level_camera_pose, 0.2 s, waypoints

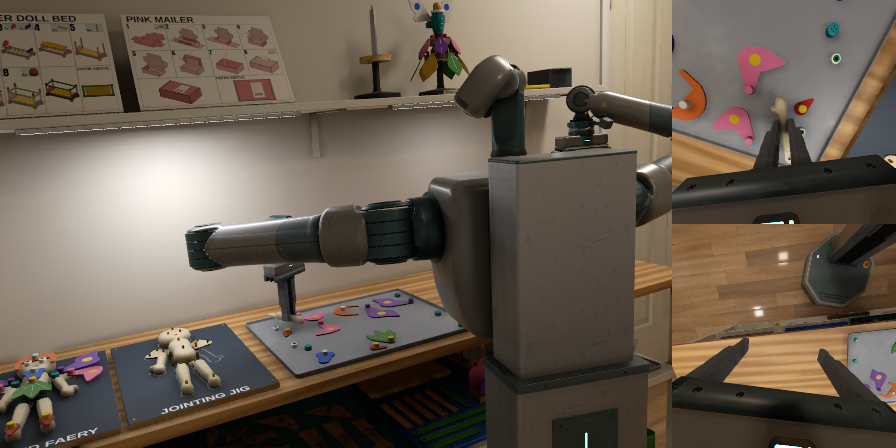R 648 245 1493, 0 100 0, -98 0 -19, 128. L -177 534 1532, 0 100 0, -57 0 -82, 15. Base. Camera 1356, -1 18 98, 100 8 0
R662561623500600500402500481128 L456634633500600500443500418015 B500500500

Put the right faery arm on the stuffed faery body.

L452623630500600500441500419015
